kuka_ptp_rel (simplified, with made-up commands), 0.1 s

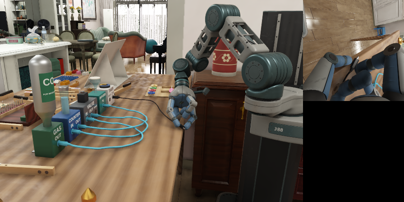R joints 29 100 45 107 -56 59 -44, 215 -344 13, 72 22 -66, 57 -73 37, 17, tips 0 -18 157, 21 0 125, 0 18 157, 24 0 98. Torso joints 520. Base. Camera 1103 -115 380, -89 -35 -29, -37 93 0

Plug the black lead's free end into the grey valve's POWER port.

GRIP(5.6)
SET_thumb({thumb_x 0.0, thumb_y 3.0, thumb_z 0.0})
SET_middle({middle_x 0.0, middle_y -2.8, middle_z 0.0})
